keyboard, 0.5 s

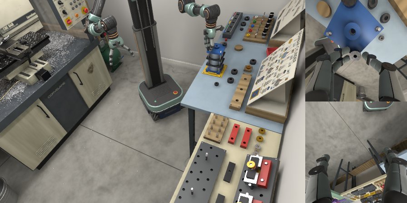R -315 769 1083, 7 99 -10, 91 -2 42, 126, tips 0 -75 146, 12 74 147, -12 74 147. L 247 817 1154, 0 100 1, 14 1 -99, 29, tips 0 23 146, 12 -23 147, -12 -22 147. Base. Camera 1866, -11 74 66, 99 15 0

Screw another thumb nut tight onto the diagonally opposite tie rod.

L> a1 e2 x25 thumb 0 -16 -5 index 0 12 -4 middle 0 13 -3
